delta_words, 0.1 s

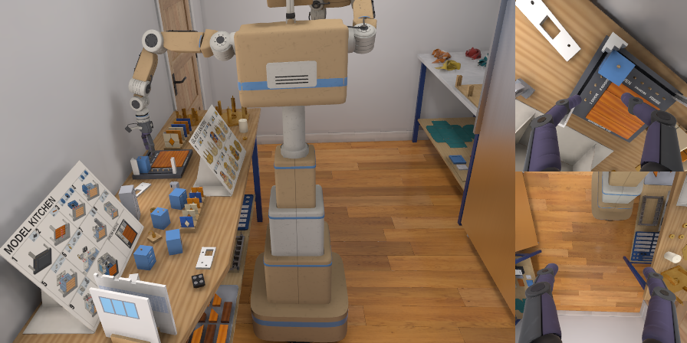R 265 561 2072, 0 100 0, -100 0 8, 126, tips 0 -74 146, 0 74 147. L -561 826 1749, 0 100 0, -53 0 85, 60, tips 0 39 146, 0 -38 146. Base. Camera 959, -3 49 87, 100 7 0

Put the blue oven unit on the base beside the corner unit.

R away 2 L away 2 tipaway 0 open 1t500500500i500500500 B484493519
